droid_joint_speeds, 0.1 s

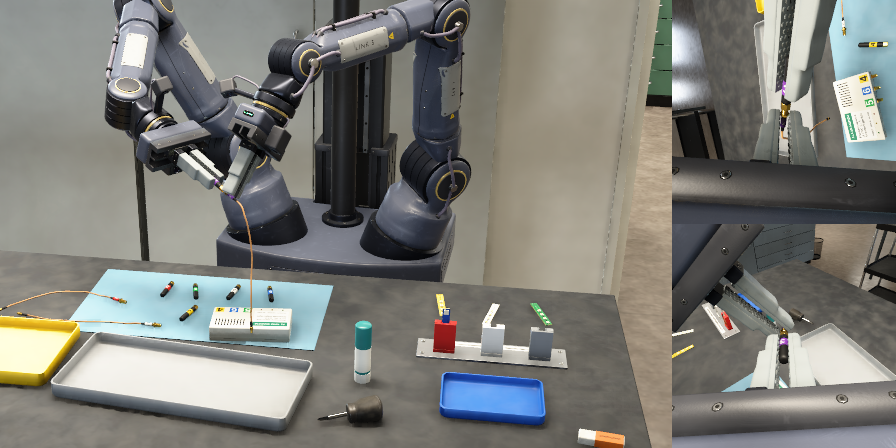R joints 36 13 41 102 49 42 84, 517 -96 260, 47 82 -34, 87 -49 3, 8. L joints -47 26 -13 82 -17 46 114, 531 -56 255, 54 -31 -78, -78 18 -61, 8. Torso joints 449. Camera 1938 412 845, -89 -19 -40, -22 98 1

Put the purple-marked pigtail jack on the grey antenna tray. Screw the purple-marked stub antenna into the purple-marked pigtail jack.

[-0.26, -0.03, -0.33, 0.01, 0.12, 0.05, 2.09, 1.00, 0.00, 0.00, 0.00, 0.00, 0.00, 0.00, 0.00, 1.00, 0.000]
